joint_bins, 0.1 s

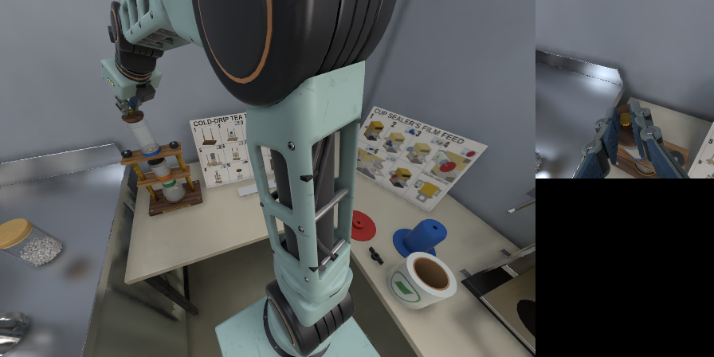R joints -2 9 11 95 18 31 154, 644 185 421, 66 34 -67, 45 -89 0, 16. Torso joints 280. Base. Camera -9 96 669, 61 -34 -71, -48 -88 0

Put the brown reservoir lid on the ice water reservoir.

128 128 128 129 128 127 128 15 128 128 128 128
